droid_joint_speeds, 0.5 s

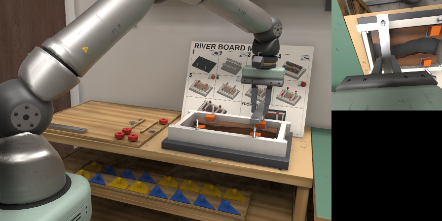R joints 37 44 -1 69 1 67 -37, 544 -388 123, 0 0 -100, 2 100 0, 24. Torso joints 472. Base. Camera -430 -472 375, 90 35 -27, 36 -93 2

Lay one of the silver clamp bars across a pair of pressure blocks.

[0.00, 0.07, 0.00, 0.06, 0.00, -0.13, 0.00, 1.00, 0.000, 0.000, 0.000, 0.000]
